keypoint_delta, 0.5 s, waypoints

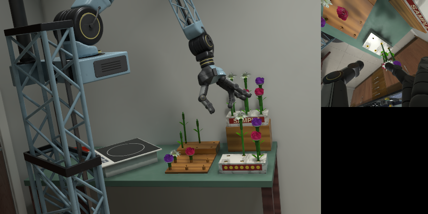R 202 399 1703, 16 93 -33, 96 -8 25, 59, tips 0 -42 176, 30 123 159, 0 40 178, -30 122 159. Camera 666, -3 21 98, 99 13 0

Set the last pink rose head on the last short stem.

R446520497548502495506505580t500500500i500502498m500500500r500503497
